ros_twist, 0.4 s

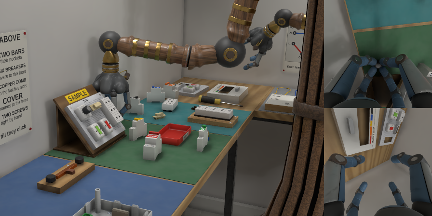R 460 -269 184, 72 -6 -69, 63 -37 69, 109, tips 0 -64 179, 64 0 179, 0 65 179, -64 0 179. L 495 534 29, 0 0 -100, -50 -87 0, 19, tips 0 20 176, 19 0 176, 0 -19 175, -19 0 176. Camera -685 1543 526, 65 -71 -28, -73 -68 3

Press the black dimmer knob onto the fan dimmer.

right_twist: {linear: {x: 0.000, y: 0.000, z: 0.000}, angular: {x: 0.00, y: 0.00, z: 0.00}}
right_gripper: {position: 0.109}
right_thumb: {thumb_x: 0.000, thumb_y: 0.000, thumb_z: 0.000}
right_index: {index_x: 0.000, index_y: 0.000, index_z: 0.000}
right_middle: {middle_x: 0.000, middle_y: 0.000, middle_z: 0.000}
right_ring: {ring_x: 0.000, ring_y: 0.000, ring_z: 0.000}
left_twist: {linear: {x: 0.053, y: -0.152, z: 0.169}, angular: {x: 0.29, y: -0.63, z: 0.00}}
left_gripper: {position: 0.004}
left_thumb: {thumb_x: 0.000, thumb_y: 0.000, thumb_z: 0.000}
left_index: {index_x: 0.000, index_y: 0.000, index_z: 0.000}
left_middle: {middle_x: 0.000, middle_y: 0.000, middle_z: 0.000}
left_ring: {ring_x: 0.000, ring_y: 0.000, ring_z: 0.000}
